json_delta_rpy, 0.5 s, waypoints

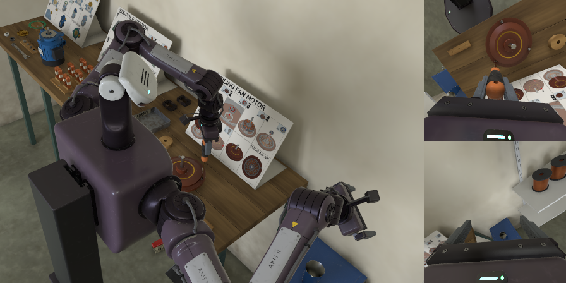R 464 -462 426, 81 -9 -57, -34 -88 -33, 110. L 466 116 206, 2 -1 -100, 46 89 0, 31. Base. Camera -334 -700 1266, 53 52 -67, 75 -65 9

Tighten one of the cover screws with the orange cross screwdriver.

{"right": {"position": {"x": 0.4, "y": 0.0, "z": 0.0}}, "left": {"position": {"x": -3.4, "y": -1.5, "z": -4.6}, "rotation": {"roll": -0.2, "pitch": 0.0, "yaw": -60.1}, "grip": 0.20}, "base": {"forward": 0.0, "left": 0.2, "turn_left": 0.0}}
